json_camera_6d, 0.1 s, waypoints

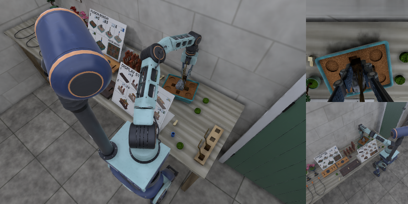R 227 -186 1223, -3 65 76, 92 31 -23, 25. Base. Camera 1026, -1 -57 -82
{"arm": {"position": [0.227, -0.186, 1.223], "rotation": [0.387, -0.693, 0.609, 0.922, 0.314, -0.228], "gripper": 0.025}, "base": [0.000, 0.000, 0.000]}

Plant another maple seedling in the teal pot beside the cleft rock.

{"arm": {"position": [0.220, -0.184, 1.232], "rotation": [0.389, -0.696, 0.604, 0.921, 0.316, -0.229], "gripper": 0.001}, "base": [0.000, 0.000, 0.000]}
